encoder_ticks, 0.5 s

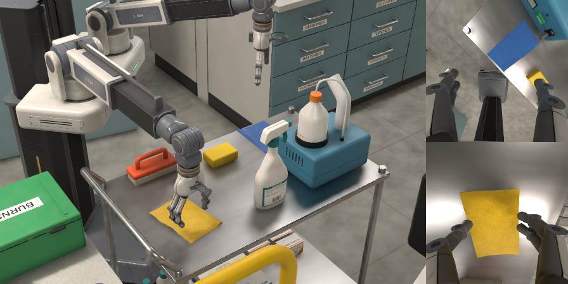R joints 41 89 192 0 -89 86, 513 -572 899, 0 0 -100, -60 -80 0, 78, tips 0 -52 146, 12 43 147, -12 43 147. L joints -19 106 224 0 -106 109, 637 -32 1079, 0 0 -100, 0 -100 0, 126, tips 0 75 145, 12 -74 147, -12 -74 147. Torso joints 641. Camera 818 -1812 2020, -16 81 -57, 98 18 -1
2516,3066,192,2050,1030,3022,78,0,-52,146,12,43,147,-12,43,147,1832,3250,224,2048,845,3288,126,0,75,145,12,-74,147,-12,-74,147,641

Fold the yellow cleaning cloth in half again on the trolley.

2515,3066,192,2049,1028,2421,42,0,-35,146,12,21,147,-12,21,147,1832,3250,224,2048,845,3288,126,0,75,145,12,-74,147,-12,-74,147,641
